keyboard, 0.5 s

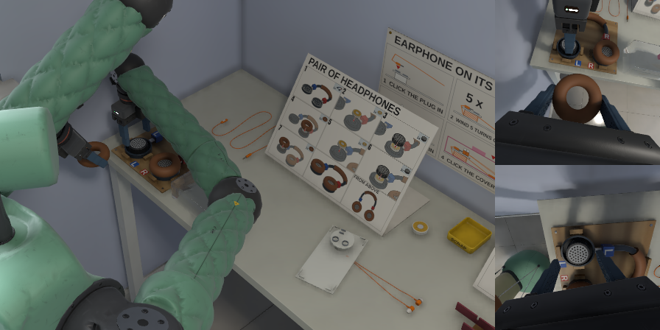R -295 1258 1535, 0 100 0, 62 0 79, 68. L -385 1212 1398, 44 82 37, 64 0 -77, 79. Camera 1324, 0 67 75, 100 -1 0

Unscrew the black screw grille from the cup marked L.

R> f27 x6 L> x9
